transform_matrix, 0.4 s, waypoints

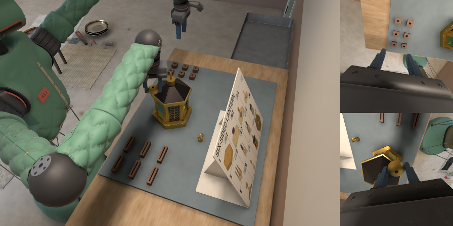R 636 -87 228, -1 0 -100, -100 -5 1, 44. L 748 298 233, 0 0 -100, -39 -92 0, 56. Base. Camera 739 -818 918, -4 66 -75, 100 2 -3
right matrix: 0.052 -0.999 -0.005 0.636 -0.999 -0.052 0.001 -0.087 -0.001 0.005 -1.000 0.228; gripper: 0.044
left matrix: 0.920 -0.391 0.000 0.748 -0.391 -0.920 -0.002 0.298 0.001 0.002 -1.000 0.233; gripper: 0.056
base: 0.000 0.000 0.000

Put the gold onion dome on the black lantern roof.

right matrix: 0.051 -0.999 -0.002 0.697 -0.999 -0.051 0.001 -0.040 -0.001 0.002 -1.000 0.312; gripper: 0.034
left matrix: 0.920 -0.392 -0.001 0.748 -0.392 -0.920 -0.003 0.298 0.001 0.003 -1.000 0.233
